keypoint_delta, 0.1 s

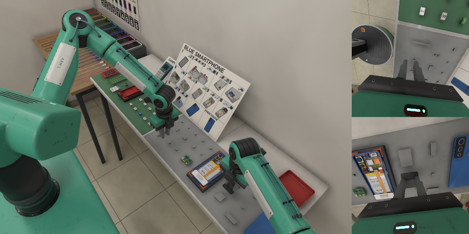R 210 786 426, 0 100 0, 63 0 -77, 27. L -42 774 657, -1 100 0, 79 1 62, 17. Base. Camera 839, 1 71 70, 100 -1 0

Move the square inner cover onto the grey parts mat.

R503509472502500496496500503 L500500500 B500500500
